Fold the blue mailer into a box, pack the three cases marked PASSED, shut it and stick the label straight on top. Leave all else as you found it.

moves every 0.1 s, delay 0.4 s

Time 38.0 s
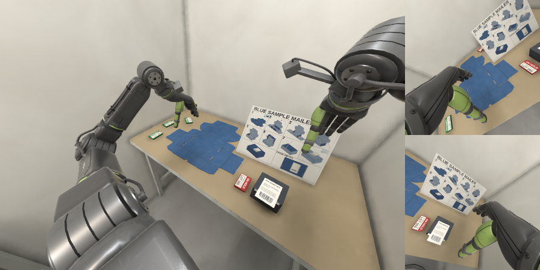C536 R575555318500600500571500570096t515488623i521606624m504606625r487607622l472604602e598520235 L488578377507600498435503424096t515512623i521394624m504394625r487393622l472396602e420578328 E545536

L556545504505503499500e538533501
L557538498506505500500e538527500
R500499498 L554529494507506500500e535521499
L546521492506505500500
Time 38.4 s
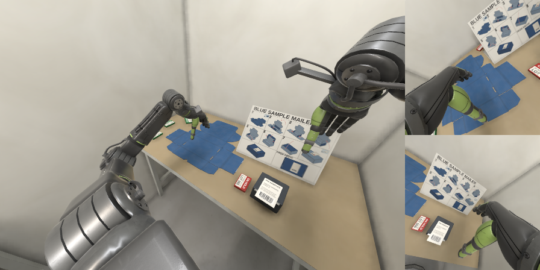C537 R575555317500600500571500570096t515488623i521606624m504606625r487607622l472604602e597520234 L505601386510600499437506423096t515512623i521394624m504394625r487393622l472396602e433594329 E545536

L535513492505504500500
L521506494504503499500
L509501496
hold
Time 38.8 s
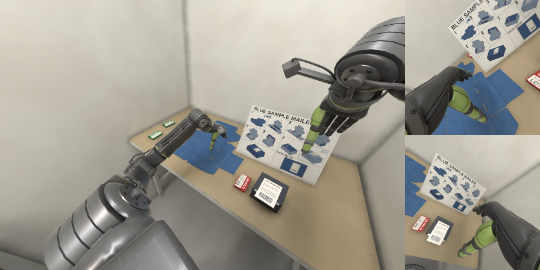C536 R575555317500600500571500570096t515488623i521606624m504606625r487607622l472604602e597520234 L528616385509599507431511429096t515512623i521394624m504394625r487393622l472396602e448604329 E545536

L500498498500500500500
hold
hold
R500500499500500501500 L500499499
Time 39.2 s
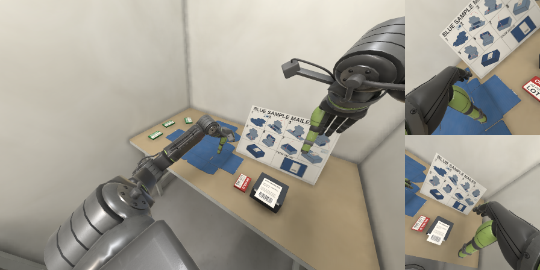C536 R575555318500600500571500570096t515488623i521606624m504606625r487607622l472604602e597520235 L534618384510599510429514431096t515512623i521394624m504394625r487393622l472396602e451606329 E545536

R497502499501500503500
R492505501502500506500
R487508502502500510500e502505501
R482512504502499514500e502506502
R477514505503500518500e504509502
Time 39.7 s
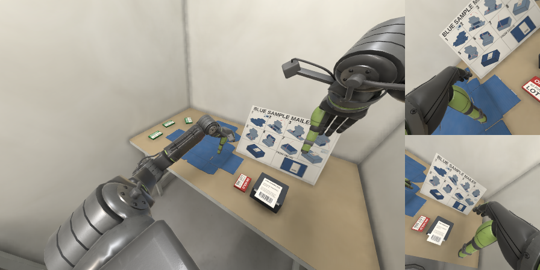C536 R575555318500600500572500570096t515488623i521606624m504606625r487607622l472604602e597520235 L534618384510599510429514431096t515512623i521394624m504394625r487393622l472396602e452606329 E545536

R472515505503501522500e505513504
R468513505502502526500e506515503
R464511505502504530500e507516502
R461508504502506534500e508518502
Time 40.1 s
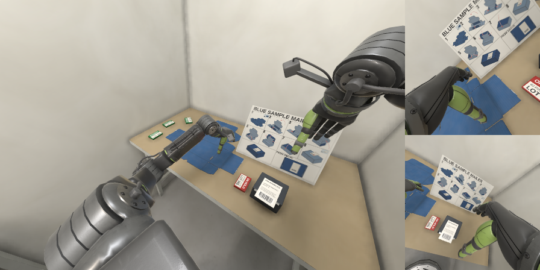C536 R569559319486599503570508570096t515488623i521606624m504606625r487607622l472604602e598522235 L534618384510599510429514431096t515512623i521394624m504394625r487393622l472396602e452606329 E545536

R459504504500508538500e509521501
R459498505498510542500e508523502
R462491506496512545500e508525502
R467484507494515548500e508526501
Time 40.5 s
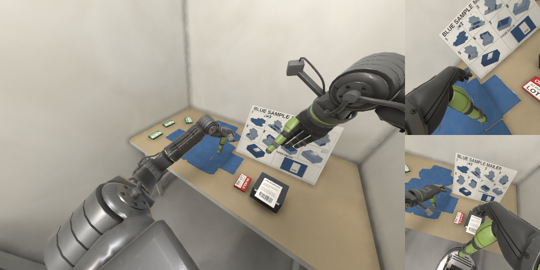C536 R552565323445583508564536568096t515488623i521606624m504606625r487607622l472604602e602530236 L534617384510599510429514431096t515512623i521394624m504394625r487393622l472396602e452606329 E545536

R476478509491517551500e508528500
R486474512488519553500e507530500
R497471515485520555500e507532498
R510471518483521557500e506530497
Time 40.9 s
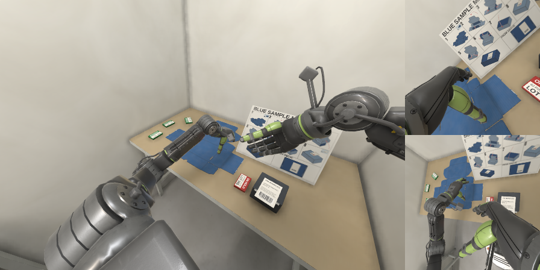C536 R533562327408535519539572558096t515488623i521606624m504606625r487607622l472604602e605540236 L534618384510599510429514431096t515512623i521394624m504394625r487393622l472396602e452606329 E545536

R527474520481522558500e506530495
R502497498500500502500
hold
hold
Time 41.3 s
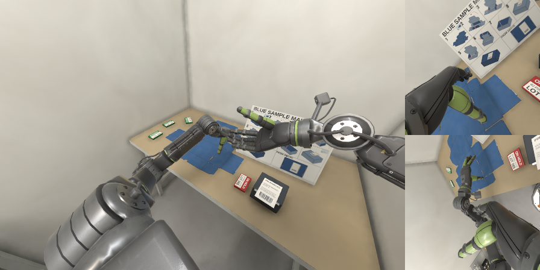C537 R529549334414471543489591539096t515488623i521606624m504606625r487607622l472604602e609549235 L534618383510599509429514431096t515512623i521394624m504394625r487393622l472396602e452606328 E545536

hold
R502499497
B500501500
B500506502
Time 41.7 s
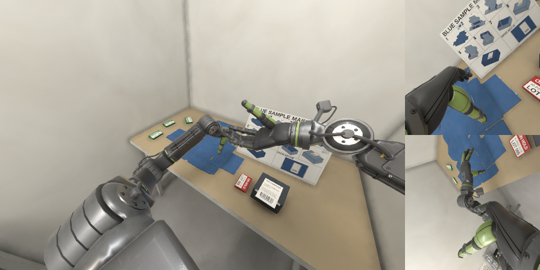C537 R529549333415470543488591539096t515488623i521606624m504606625r487607622l472604602e609550235 L534617383510599510429514431096t515512623i521394624m504394625r487393622l472396602e453606328 E545536

B499515504
R499500500500500499500 B498524507
B498533510
B497540512
B497546513
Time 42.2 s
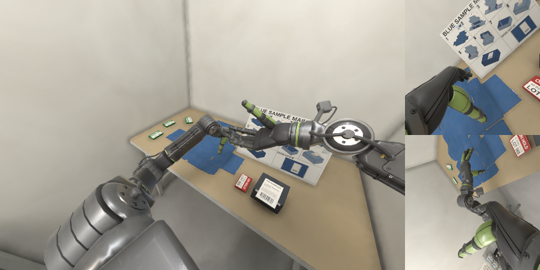C536 R529549334415470543487591539096t515488623i521606624m504606625r487607622l472604602e607550237 L534617384510599510429514431096t515512623i521394624m504394625r487393622l472396602e451606330 E545536

B497551514
B496554515
B496557516
B496557516
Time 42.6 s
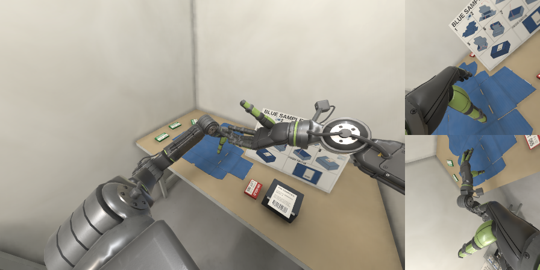C536 R528549334415471543488591539096t515488623i521606624m504606625r487607622l472604602e605550239 L533617384510599510429514431096t515512623i521394624m504394625r487393622l472396602e448606330 E545536

B496557516
B496554515
B497551514
B497546513
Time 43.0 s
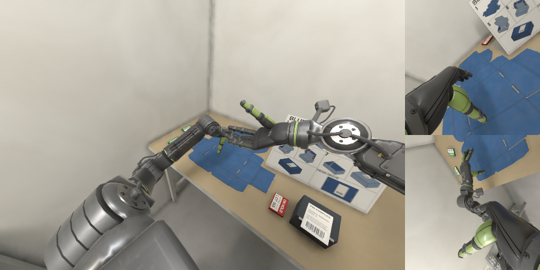C536 R528549334415471543488591539096t515488623i521606624m504606625r487607622l472604602e605550239 L533617384510599510429514431096t515512623i521394624m504394625r487393622l472396602e448606331 E545536

B497540511
B498533509
B499524507
B499516505
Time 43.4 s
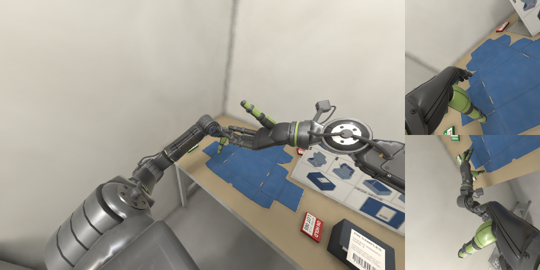C537 R529549333415471543488591539096t515488623i521606624m504606625r487607622l472604602e607550237 L534617383510599510429514431096t515512623i521394624m504394625r487393622l472396602e450606330 E545536

B499507502
hold
hold
hold
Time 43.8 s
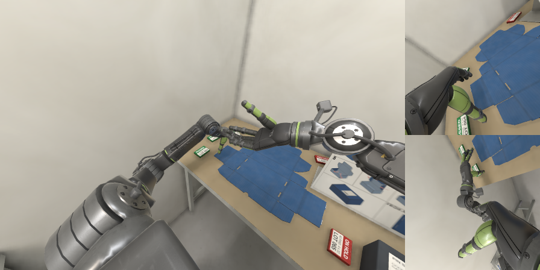C537 R529549333415471543488591539096t515488623i521606624m504606625r487607622l472604602e609550235 L534617383510599509429514431096t515512623i521394624m504394625r487393622l472396602e452606328 E545536

hold
hold
hold
hold
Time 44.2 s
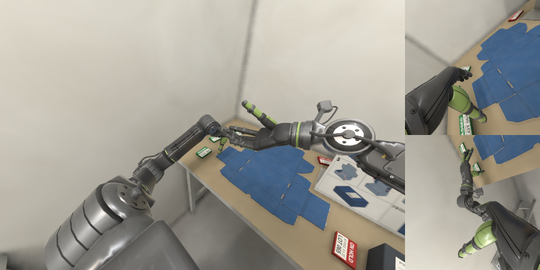C536 R529549333415470543488591539096t515488623i521606624m504606625r487607622l472604602e608550236 L534617383510599510429514431096t515512623i521394624m504394625r487393622l472396602e451606329 E545536

hold
hold
E499500
E486504
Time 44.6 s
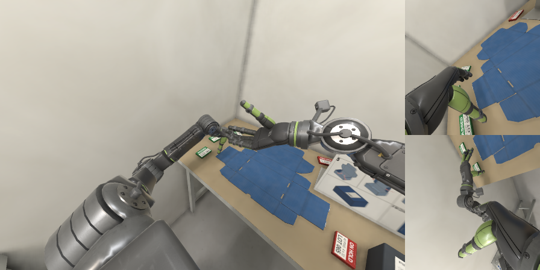C537 R528549334415471543488591539096t515488623i521606624m504606625r487607622l472604602e608550236 L534618384510599509429514431096t515512623i521394624m504394625r487393622l472396602e452606328 E545536

E459513
E425524
E398533
E386537
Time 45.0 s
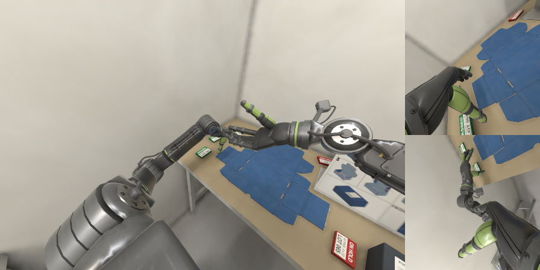C537 R528549334414471543488591539096t515488623i521606624m504606625r487607622l472604602e607550237 L533617384510599510429514431096t515512623i521394624m504394625r487393622l472396602e451606329 E545536

E393535
E418527
hold
hold
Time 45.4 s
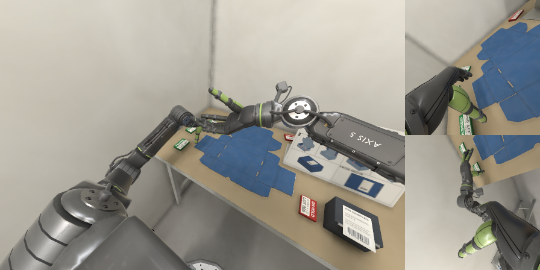C542 R493547337405471514477591533096t515488623i521606624m504606625r487607622l472604602e599547270 L482615386506599512454514412096t515512623i521394624m504394625r487393622l472396602e422603308 E527542

hold
hold
hold
hold
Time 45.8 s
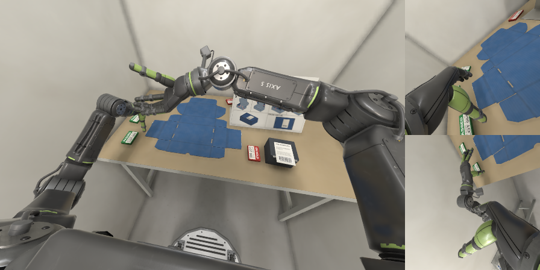C549 R457544330406471482467591524096t515488623i521606624m504606625r487607622l472604602e579545300 L431613372502599514486514402096t515512623i521394624m504394625r487393622l472396602e399601279 E508548

hold
R507505503503499497500 L501500500
R515512508506497493500 L501501502
R526522516509494488500 L501502504499500500500
R533530521513492484500 L502503505498500500500
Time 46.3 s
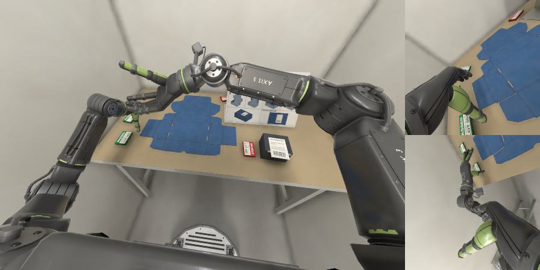C549 R456544329406471481467591523096t515488623i521606624m504606625r487607622l472604602e578545301 L429612371502599514487514402096t515512623i521394624m504394625r487393622l472396602e399601277 E507549

R538535525515491482500 L502505507498500501500
R540537526516490480500 L502506509498500501500
R540538526516490480500 L501508511498500500500
R540538526517491480500 L501509513497500500500
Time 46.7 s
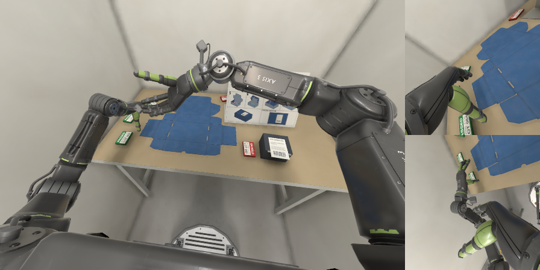C549 R465554335405490471480592533096t515488623i521606624m504606625r487607622l472604602e581546301 L429614373502599512487512402096t515512623i521394624m504394625r487393622l472396602e400601279 E507549

R540538525517491479500 L502511515496500501500
R540538525516490479500 L502511517497500501500
R538538525516490480500 L502511517497500501500
R538538524517490480500e494497502 L501511517497500501500
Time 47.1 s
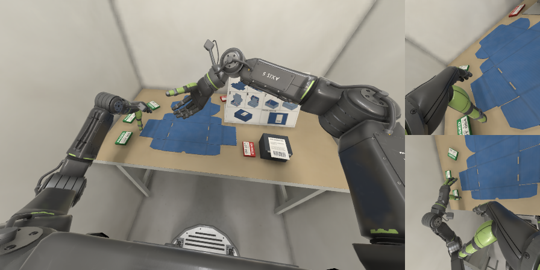C549 R483572347412526460500585553096t515488623i521606624m504606625r487607622l472604602e582546300 L429618378502600508487508401096t515512623i521394624m504394625r487393622l472396602e403600283 E507549

R538538524517491480500 L502512517496500501500
R539538524517491479500 L502512517496500501500
R538539523516491480500 L503511516497501501500
R538540523516491480500 L502509514498500500500
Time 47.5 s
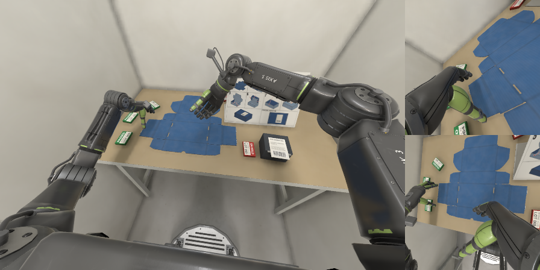C549 R500591358432560458515567573096t515488623i521606624m504606625r487607622l472604602e580545301 L429624386500600502487502401096t515512623i521394624m504394625r487393622l472396602e409598290 E507549

R537541523517490480500 L501508512498500500500
R536540523517490480500 L501507510498500501500
R535538522516491481500 L501505507498500501500
R532536519515492482500 L502503506
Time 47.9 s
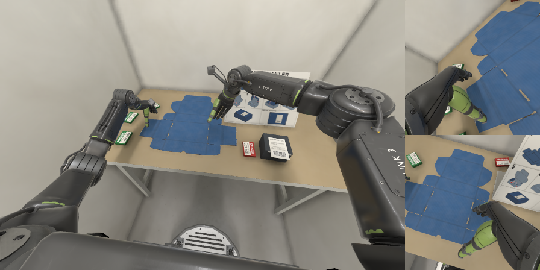C549 R518609369460586468520542588096t515488623i521606624m504606625r487607622l472604602e579547301 L430629393500600497487497401096t515512623i521394624m504394625r487393622l472396602e415595297 E507549

R525527514512494486500 L501502504
R516518509508496491500 L501501502500500500500
R508507504504498496500
hold
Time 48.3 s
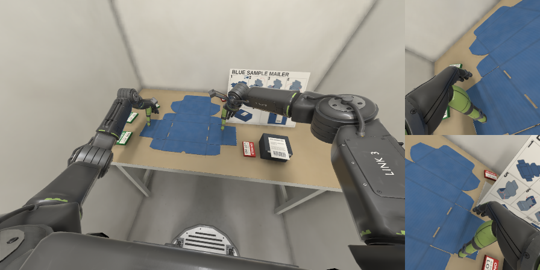C549 R534626380490599486516515598096t515488623i521606624m504606625r487607622l472604602e578552302 L430632397499600493487493401096t515512623i521394624m504394625r487393622l472396602e419592301 E507549

R501499498
hold
hold
hold
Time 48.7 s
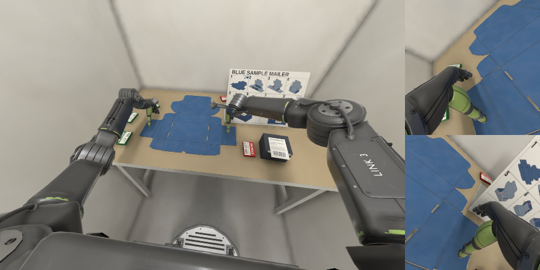C549 R539631383499600493513507599096t515488623i521606624m504606625r487607622l472604602e577554302 L430633397499600493487493401096t515512623i521394624m504394625r487393622l472396602e420591302 E507549

L501497498
R501498498
R501498497
L501498498
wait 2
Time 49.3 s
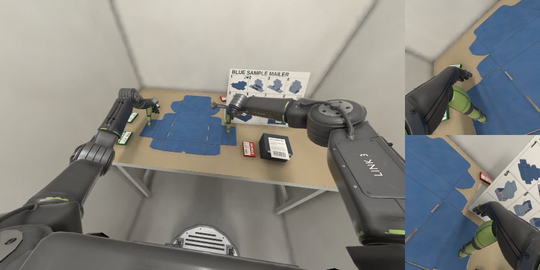C549 R539631383499600493513507599096t515488623i521606624m504606625r487607622l472604602e577554302 L430632397499600493487493401096t515512623i521394624m504394625r487393622l472396602e420591302 E507549

R500505499 L500505498
R499512499 L499512497
R498519499 L500518497
R498519498 L500518496
R499515493 L499513492
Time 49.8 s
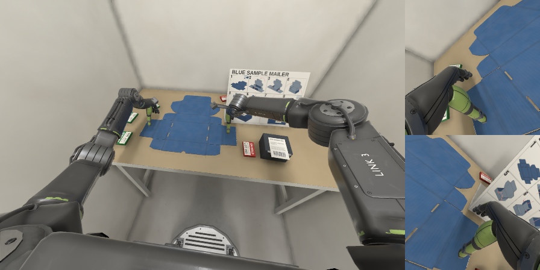C549 R539631382499600493513507599096t515488623i521606624m504606625r487607622l472604602e577555302 L430632397499600494487493401096t515512623i521394624m504394625r487393622l472396602e420592301 E507549

R499507487 L499506486
R498502477e515501496 L498501476
R498500468 L497499468
R497499463 L496500463
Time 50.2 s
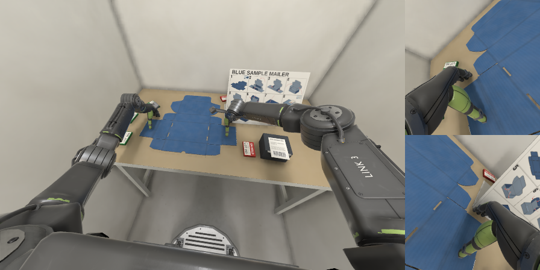C549 R538639382499600493513507599096t515488623i521606624m504606625r487607622l472604602e575559302 L429640396499600493487493401096t515512623i521394624m504394625r487393622l472396602e420595299 E507549

R496499461 L495500461m500503501
R495500461m500497501 L495500460
R496500461 L496500461m500504501
R497500461m500496501 L496500461
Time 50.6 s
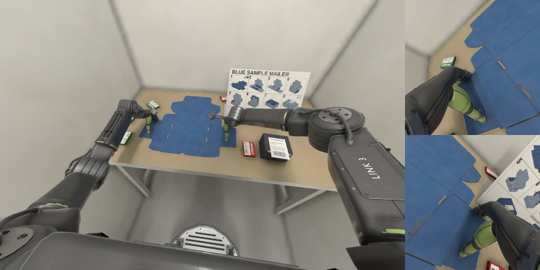C549 R537641372499600494513506599096t515488623i521606624m504608625r487607622l472604602e583557300 L428641386499600494487494401096t515512623i521394624m504391625r487393622l472396602e411602289 E507549

R496500461m500496501 L496500461498499500500m500505501
R496500461m500495501 L496500461m500505501
R496500461 L496500461m500505501
R496500462 L495500461
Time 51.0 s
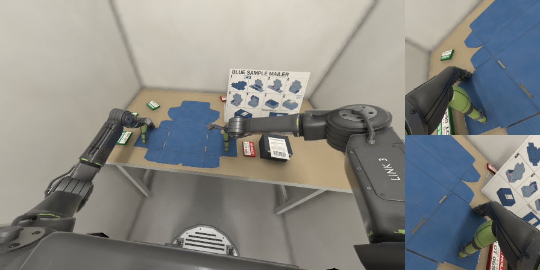C549 R535640356499600494513506599096t515488623i521606624m504608625r487607622l472604602e590554298 L426641370499600495486495401096t515512623i521394624m504391625r487393622l472396602e402606275 E507549

R496500463 L496500462
R497500469 L497500469
R499499479m500497500 L498499478m500504500
R501492493 L500494492
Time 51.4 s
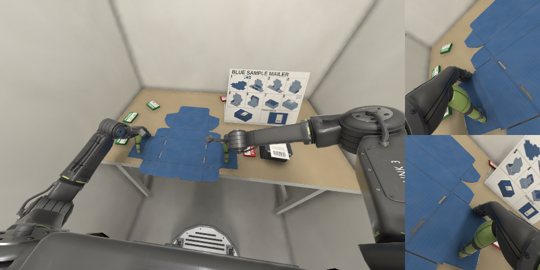C549 R533640342499600494513506599096t515488623i521606624m504607625r487607622l472604602e593554296 L424641356499600494487494401096t515512623i521394624m504393625r487393622l472396602e395606265 E507549

R503482505 L502487504500501500500
R507468512m500501500 L506478515502503500500m500499500
R510458513m500503500e512469492 L509473520504504499500m500497500
R514454510e513466489 L509476517505504499500
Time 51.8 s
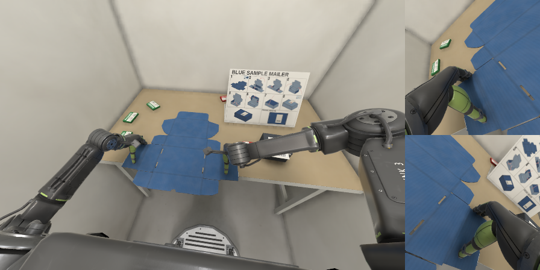C549 R531640329499600493513507599096t515488623i521606624m504605626r487607622l472604602e595554295 L423641343499600493487493401096t515512623i521394624m504395625r487393622l472396602e389603254 E507549

R515454506 L507484511504503499500m500498500
R513462504 L504491505502502500500
R509474503
R505486502
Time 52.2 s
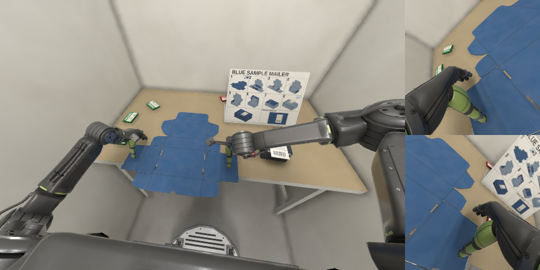C549 R534626334499600493513507599096t515488623i521606624m504605626r487607622l472604602e600543292 L425632350500600497483497402096t515512623i521394624m504395625r487393622l472396602e390602260 E507549

hold
R501499499
hold
hold
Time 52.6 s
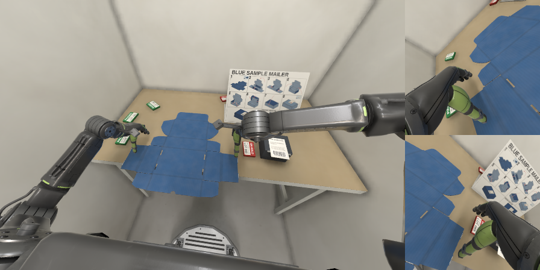C549 R539612336499600493513507599096t515488623i521606624m504606626r487607622l472604602e604536288 L427629352500600500480499402096t515512623i521394624m504394625r487393622l472396602e391602262 E507549

R499500498500500501500
R497502495498501503500
R493506492495502507500
R488509488492504510500
R483510484490505513500
R479510481488506517500
